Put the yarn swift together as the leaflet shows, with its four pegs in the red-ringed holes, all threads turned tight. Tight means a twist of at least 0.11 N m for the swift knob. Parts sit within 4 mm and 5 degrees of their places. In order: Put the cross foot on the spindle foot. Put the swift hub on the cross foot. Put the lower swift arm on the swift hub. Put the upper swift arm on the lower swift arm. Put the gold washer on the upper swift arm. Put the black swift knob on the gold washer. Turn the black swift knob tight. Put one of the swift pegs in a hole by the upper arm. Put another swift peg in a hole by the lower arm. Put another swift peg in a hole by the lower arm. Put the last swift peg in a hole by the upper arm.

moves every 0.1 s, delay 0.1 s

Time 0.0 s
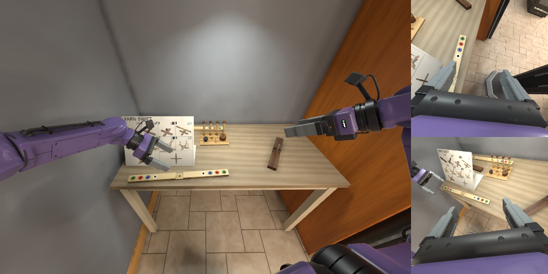C539 R572559335444561556578515561094e631593265 L469604344574567502508494401094e412537266

hold
R500497500 L500497500
R500491500e500492500 L500491500e500492500
R500482500e500483500 L500482500e500483500
R500473500e500474501 L500473500e500474500
R500467499e500468502 L500467499e500470499
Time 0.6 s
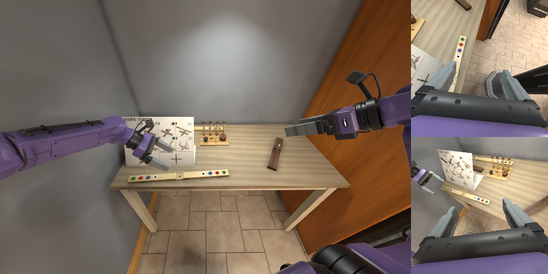C539 R572558335444561556578515561094e631593265 L469603344574567502508493401094e412537266

R500467499e500468502 L500467499e500470499
R499469499e500470501 L500469500e500471499
R500472500e500472500 L500472500e500472500
R500473500e500472500 L500473500e500472500
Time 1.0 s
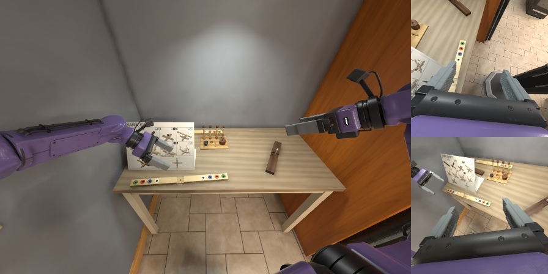C539 R572557335444561556578515561094e631592266 L469602344574567502508494401094e412536266

R500474500e500474499 L500474500e500473500
R500479500e500477497 L500479500e500475501
R500487500e499485497 L500487500e500483502
hold
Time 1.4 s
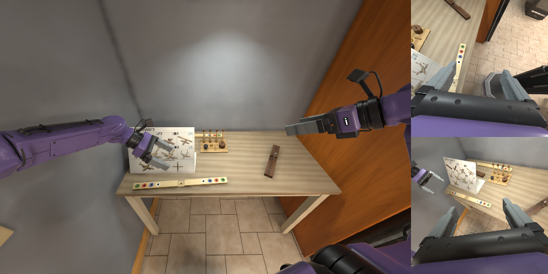C539 R572557335444561556578515561094e631592266 L469602344574567502508494401094e412537266

hold
hold
hold
hold
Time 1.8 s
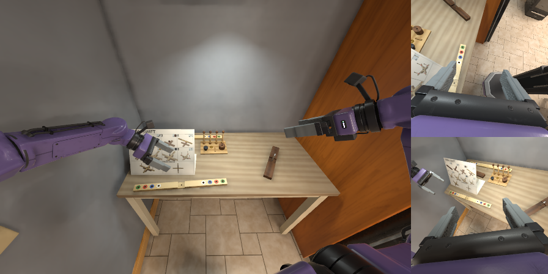C539 R572559336444561556578515561094e631593265 L469604344574567502508493401094e412537266

R495494487501502501500
R491490474503504502500
R488491465504505502500
R489496465503505502500 L499499499
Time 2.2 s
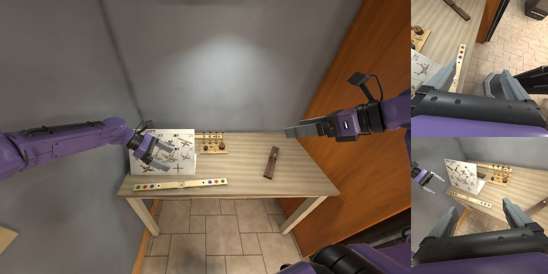C539 R571558332445560558579515560094e631594264 L469604344574567502508493401094e412537266

R492500475502504502500
hold
R498501496
hold
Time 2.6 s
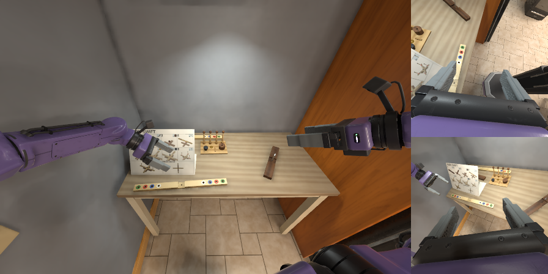C539 R568557324447557563582515556094e630598263 L469604344574567502508494401094e412537267

hold
hold
hold
hold
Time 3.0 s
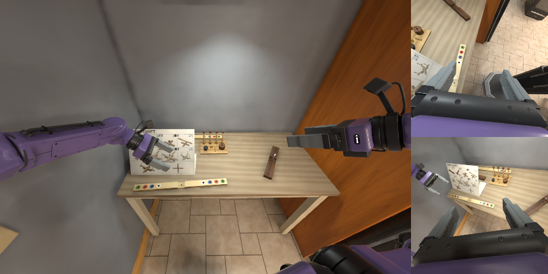C539 R568557323447557562582515556094e630598263 L468604344574567502508493401094e412537266

R500499499
hold
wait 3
B500500494
B500500484
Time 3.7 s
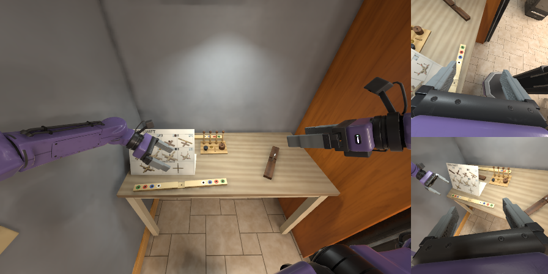C539 R568557323447557562581515556094e630598263 L468604344574567502508494401094e412537266

B500500471
L502500500 B500500460
R502500499 L503500500 B500500449
R502500499 B500500440
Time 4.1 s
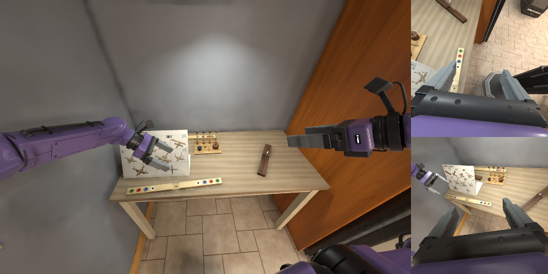C539 R568557323447557562582515556094e631598263 L469604344574567502508494401094e413537266

B500500432
L501499500 B500500426
R501500499 B500500421
B500500418
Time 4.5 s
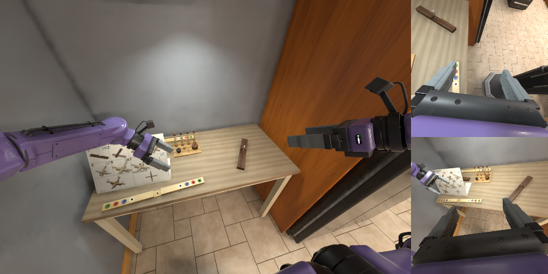C539 R568557323447557562581515556094e630598263 L469604344574567502508493401094e413537266

B500500416
B500500417
B500500420
B500500425
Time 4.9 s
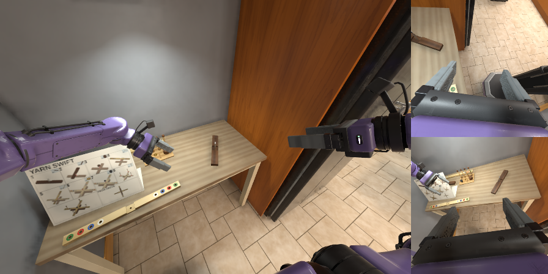C539 R568557323447557562581515556094e630598263 L469604344574567502508493401094e413537266

B500500430
B500500438
B500500447
R499500500 B500500458
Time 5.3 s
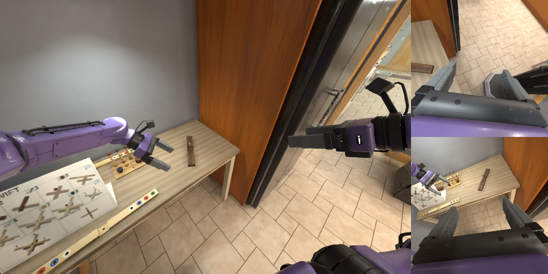C539 R568557323447557562581515556094e630598263 L469604344574567502508493401094e413537266

L498500499 B500500468
R498499501 B500500480
hold
R497499501 L498500500 B505500499
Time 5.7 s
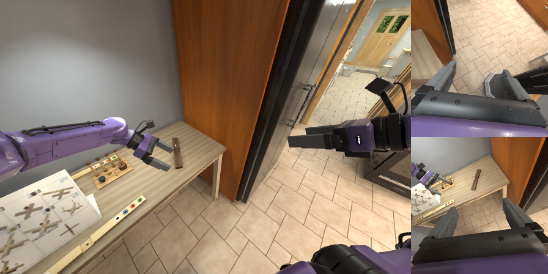C539 R568557323447557562581515556094e630598263 L469604344574568502508493401094e412537266

R498500500 B513500501
B524500500
B533500500
B541500500
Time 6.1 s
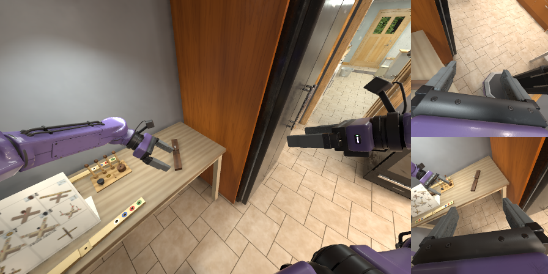C539 R567556323447557563581515556094e630598265 L468603345574568502508494401094e412537268

L499502503 B548500499
B556500499
B562500499
B567500499
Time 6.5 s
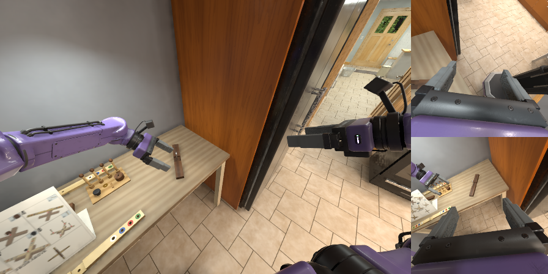C539 R568557323447557563581515556094e630598264 L468604344574567502508494401094e412537267

B570500498
B573500498
B574500498
B574500498
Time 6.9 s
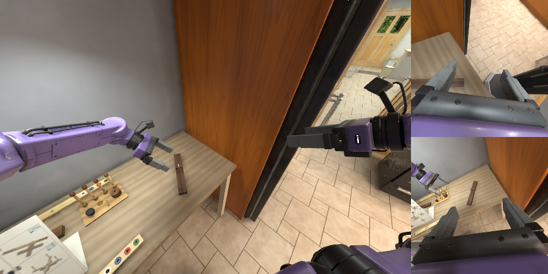C539 R568557323447557562581515556094e630598263 L469604344574567502508493401094e412537266

B573500498
B570500498
B566500498
B561500498
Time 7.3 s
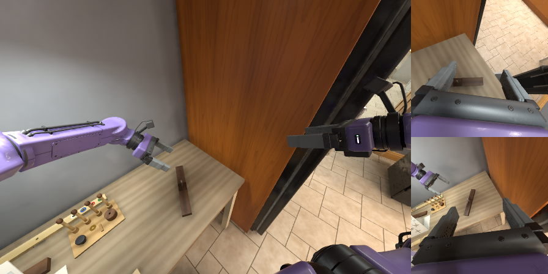C539 R568557323447557562581515556094e630598263 L469604344574567502508493401094e413537266

B556500499
B549500499
B541500499
B532500499
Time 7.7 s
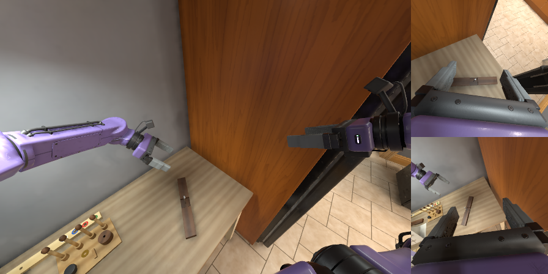C539 R568557323447557562581515556094e630598262 L469604344574567501508493401094e413537266

B523500500
B513500500
hold
hold
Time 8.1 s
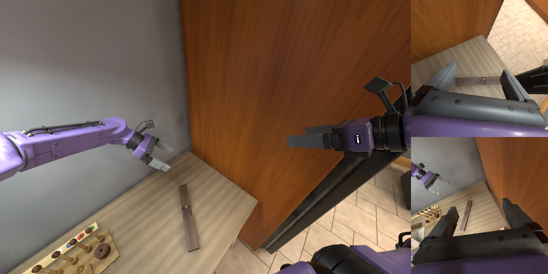C539 R568557323447557562581515556094e630598262 L469604344574567501508493401094e413537265

hold
hold
hold
L498517498500504503500
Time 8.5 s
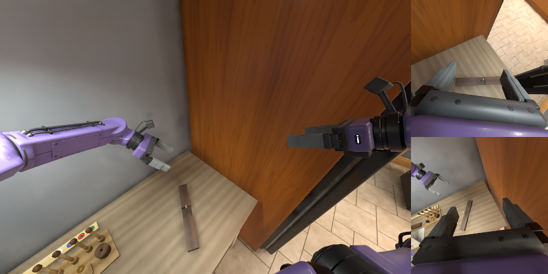C539 R568557323447557563581515556094e630598264 L469604344574567502508494401094e412537267

L498533494500508507500
L497552489500512511500
L495563488501515513496
L492569485502517514500
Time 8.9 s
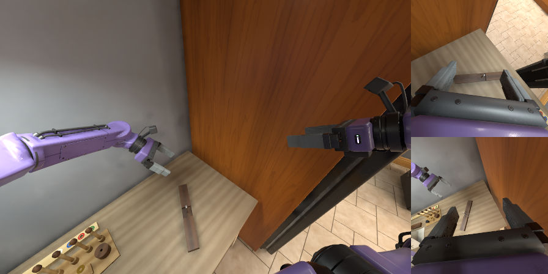C539 R568557323447557562582515556094e630598263 L468612343570572497502494400094e414539269

L488568481503518513500
L483560475503520512500
L477551468503521511496
L471540463504522509500
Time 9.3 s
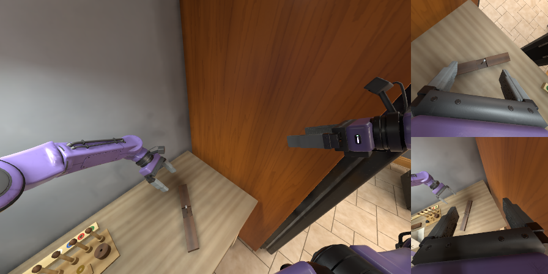C539 R568557323447557562582515556094e630598263 L465634337557581486482495402090e418546274

L467532458503523507500
L463524455503524505500
L460518452502524504496
L458513450502524503500e478490482
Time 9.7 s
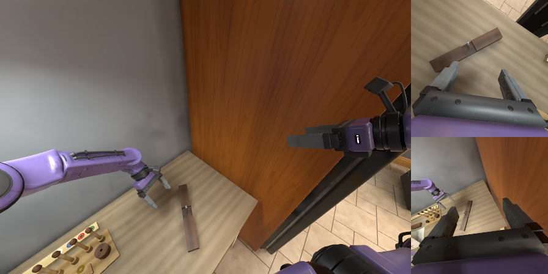C539 R568557323447557562581515556094e630598263 L455646324544586476458496409086e416546274

L456509449502524502500
L456506448502524501500
L455505447501525501497
L454505448501525501500
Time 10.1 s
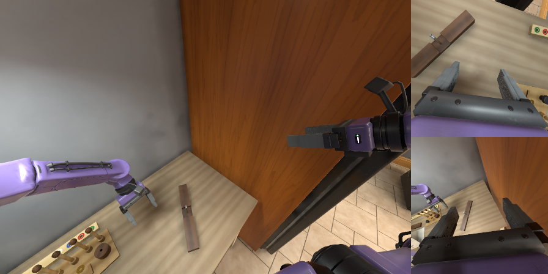C539 R568557323447557562581515556094e630598263 L441650308534588468435497424082e408542267

L453505449501525501500
L453506450501525501500e478492474
L452506451500524500500
L451507453500524500500
